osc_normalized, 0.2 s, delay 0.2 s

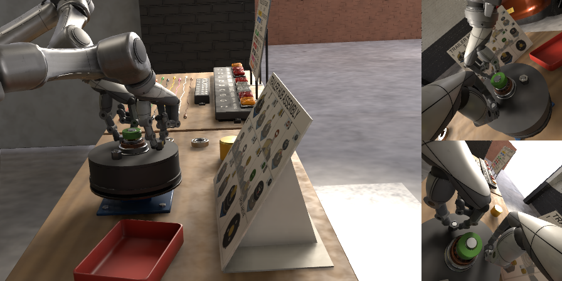R 650 6 142, 0 -1 -100, 52 85 -1, 5, tips 16 35 134, 17 66 135, 7 47 76, -11 43 68. L 562 56 142, 0 -1 -100, -99 17 0, 4, tips 16 -37 134, 17 -67 135, 7 -47 76, -11 -43 67. Base. Camera 789 -1104 487, -2 95 -30, 100 1 -4

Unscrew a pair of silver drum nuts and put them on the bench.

[0.000, -0.003, 0.000, 0.009, 0.003, 0.650, 1.00, 0.000, 0.000, 0.000, 0.000, 0.000, 0.000, 0.000, 0.001, -0.016, 0.000, 0.007, -0.017, -0.001, -0.004, 0.003, 0.001, 0.003, 0.662, 1.00, 0.000, 0.000, 0.000, 0.000, 0.000, 0.000, 0.000, 0.000, -0.007, 0.000, -0.006, -0.007, 0.000, 0.000, 0.000]
